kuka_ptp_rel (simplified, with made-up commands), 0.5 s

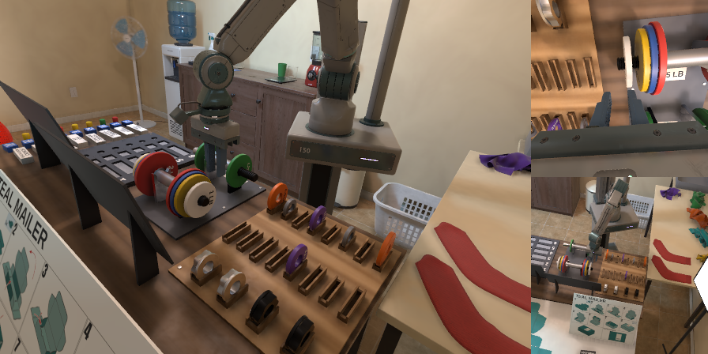R joints 9 35 -30 110 25 42 -27, 461 -253 153, -1 1 -100, -45 -89 -1, 24. Torso joints 559. Base. Camera 1057 -20 471, -87 -16 -47, -22 97 7

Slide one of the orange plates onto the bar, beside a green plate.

PTP_REL {A1 -9.22, A2 -8.47, A3 -0.27, A4 20.14, A5 1.98, A6 -12.49, A7 2.40}
